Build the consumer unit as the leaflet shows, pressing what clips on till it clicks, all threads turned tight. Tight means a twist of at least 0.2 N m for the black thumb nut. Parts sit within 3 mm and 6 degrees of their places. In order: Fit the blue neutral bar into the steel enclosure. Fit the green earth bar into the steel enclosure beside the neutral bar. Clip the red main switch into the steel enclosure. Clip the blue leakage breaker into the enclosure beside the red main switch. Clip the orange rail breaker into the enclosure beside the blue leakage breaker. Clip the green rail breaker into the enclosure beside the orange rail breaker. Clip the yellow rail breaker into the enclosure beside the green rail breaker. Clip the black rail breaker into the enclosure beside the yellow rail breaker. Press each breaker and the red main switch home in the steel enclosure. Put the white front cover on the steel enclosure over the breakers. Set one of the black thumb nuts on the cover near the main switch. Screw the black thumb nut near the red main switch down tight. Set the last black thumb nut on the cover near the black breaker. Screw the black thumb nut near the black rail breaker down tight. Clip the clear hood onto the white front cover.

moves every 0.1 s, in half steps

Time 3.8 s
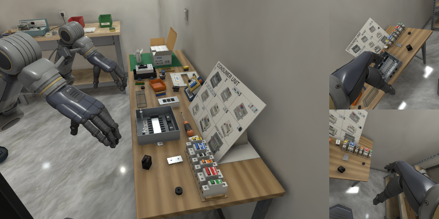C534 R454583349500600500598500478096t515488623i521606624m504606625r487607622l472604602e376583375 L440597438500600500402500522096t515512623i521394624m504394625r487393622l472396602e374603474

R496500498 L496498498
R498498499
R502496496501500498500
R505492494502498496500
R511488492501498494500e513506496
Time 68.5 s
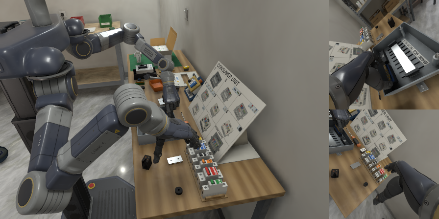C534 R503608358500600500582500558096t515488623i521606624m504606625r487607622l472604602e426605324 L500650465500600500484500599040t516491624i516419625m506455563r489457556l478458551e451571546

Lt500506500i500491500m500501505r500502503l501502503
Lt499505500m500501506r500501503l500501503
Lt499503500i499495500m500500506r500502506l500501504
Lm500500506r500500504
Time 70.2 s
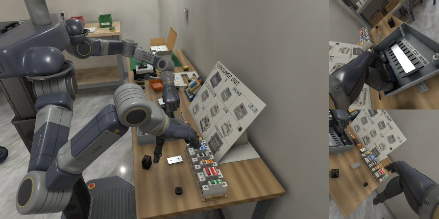C534 R503608358500600500582500558096t515488623i521606624m504606625r487607622l472604602e426605324 L500650465500600500484500599049t515497624i515410626m506456574r490460566l478461559e444594547

Le482578476
Le483574467
Le483570462
Le485566458
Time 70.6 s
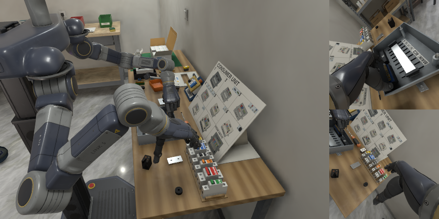C534 R503607358500600500582500558096t515488623i521606624m504606625r487607622l472604602e426605324 L500650465500600500483500599049t515497624i515410626m506456574r490460566l478461559e440610540

L498494501t500502500i500498500e489554459
L498474501e502520477
L497450503
L494428511500496500500
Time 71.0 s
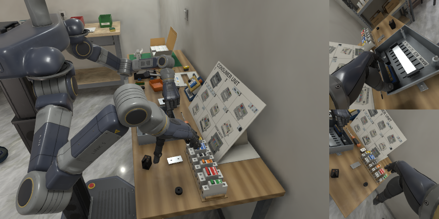C534 R503608358500600500582500558096t515488623i521606624m504606625r487607622l472604602e426605324 L500645466500600500484500599051t515498624i515408626m506456574r490460566l478461559e440616535

L487420525500492500500
L475434551500482500500
L463456574500472500500
L459478590500466500500e427514544
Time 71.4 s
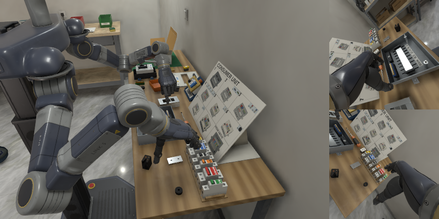C534 R503608357500600500582500558096t515488623i521606624m504606625r487607622l472604602e426605324 L495631476500600501470500595051t515498624i515408626m506456574r490460566l478461559e435614542

L457494597500464500500e415518539
L454500600500464500500
L453500599501464502500
L456500599501464502500
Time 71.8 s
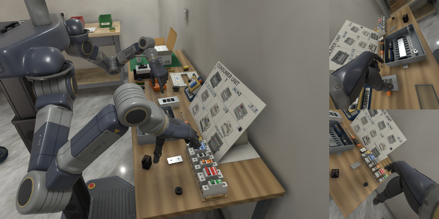C534 R503607358500600500582500558096t515488623i521606624m504606625r487607622l472604602e426605324 L486630497501600500445500584051t515499624i515408626m506456574r490460566l478461559e415619548

L456500599500464500500
L456500599500464500500e421516497
L456500599501464502500e428510496
L456500599501464502500e434508491
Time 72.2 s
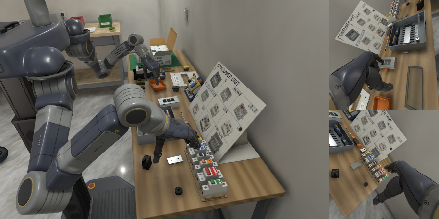C534 R503608358500600500582500558096t515488623i521606624m504606625r487607622l472604602e426605324 L476630519500600500424500565051t515499624i515408626m506456574r490460566l478461559e397624547

L456498599500464500500e441508487
L454498597500462500500e449508486
L456500599501462502500e459508486
L457500597501464502500e470508484
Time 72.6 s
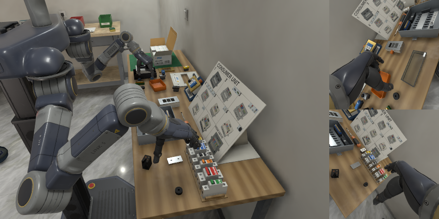C534 R503608358500600500582500558096t515488623i521606624m504606625r487607622l472604602e426605324 L467630541500600500409500541051t515499624i515408626m506456574r490460566l478461559e385626543

L457500597500464500500e473504487
L454500597500464500500e472498492
L456504596501464502500e474498494
L459520588503466500500e483506486
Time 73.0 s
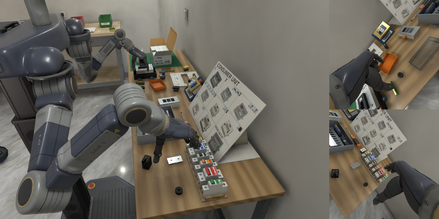C534 R503607358500600500582500558096t515488623i521606624m504606625r487607622l472604602e426605324 L457631562500600500401500514051t515499624i515408626m506456574r490460566l478461559e379626541

L466538574502472499500e505528469
L478560548500482500500e531546450
L490574525501492502500e539548441
L497568508501496502500e527536448
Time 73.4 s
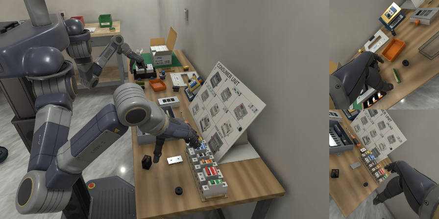C534 R503607358500600500582500558096t515488623i521606624m504606625r487607622l472604602e427605324 L452643574500600500400500499051t515499624i515408626m506456574r490460566l478461559e383634531

L497548500e518524463
L496522498e514514480
L497506500e511506491
hold
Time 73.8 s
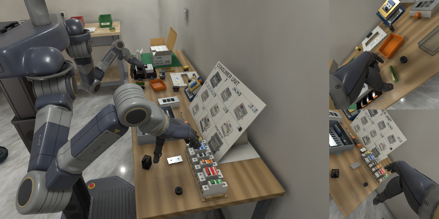C534 R503607358500600500582500558096t515488623i521606624m504606625r487607622l472604602e426605324 L452649574500600500400500498051t515499624i515408626m506456574r490460566l478461559e386638526

hold
hold
L499516493502502499500
L499532490500504497500
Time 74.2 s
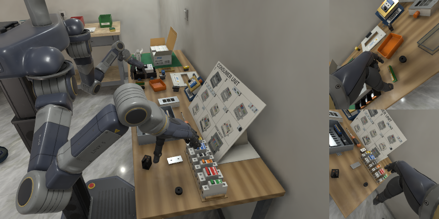C534 R503607358500600500582500558096t515488623i521606624m504606625r487607622l472604602e426605324 L452652573500600501400500500051t515499624i515408626m506456574r490460566l478461559e386638524

L498536494e509514474
L496532498500500500500e516512476
L499520498e511508485
Le505502496
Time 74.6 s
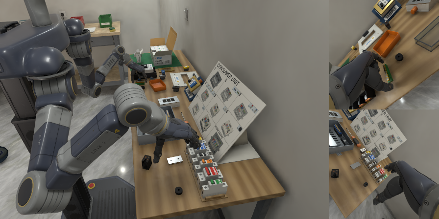C534 R503608358500600500582500558096t515488623i521606624m504606625r487607622l472604602e426605324 L452658573500600500400500500051t515499624i515408626m506456574r490460566l478461559e389641519

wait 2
Lt500495500i500503500
Li500504500
Lt500495500i500504500
Lt500495500i500504500
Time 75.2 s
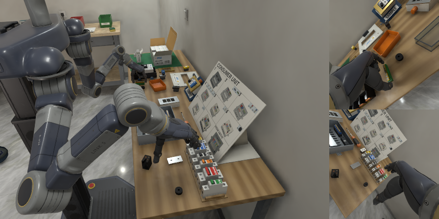C534 R503608358500600500582500558096t515488623i521606624m504606625r487607622l472604602e426605324 L452658573500600500400500500045t515494624i515412626m506456574r490460566l478461559e389641519

Lt500495500i500504500
Lt500496500i500504500
Lt500496500i500504500
Lt500496500i500504500
